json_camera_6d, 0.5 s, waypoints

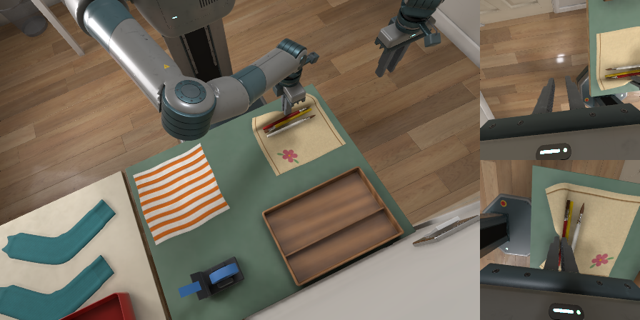R 159 -173 997, 11 38 92, 41 83 -39, 6. L 431 -269 868, 11 38 92, -90 42 -7, 26. Base. Camera 1702, -11 -38 -92
{"right": {"position": [0.159, -0.173, 0.997], "rotation": [0.906, -0.419, 0.063, 0.409, 0.826, -0.388], "gripper": 0.006}, "left": {"position": [0.431, -0.269, 0.868], "rotation": [0.411, 0.824, -0.389, -0.905, 0.420, -0.066], "gripper": 0.026}, "base": [0.000, 0.000, 0.000]}

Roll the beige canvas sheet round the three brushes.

{"right": {"position": [0.185, -0.116, 0.997], "rotation": [0.906, -0.419, 0.063, 0.409, 0.824, -0.392], "gripper": 0.016}, "left": {"position": [0.431, -0.269, 0.868], "rotation": [0.411, 0.824, -0.390, -0.905, 0.421, -0.065], "gripper": 0.026}, "base": [0.000, 0.000, 0.000]}
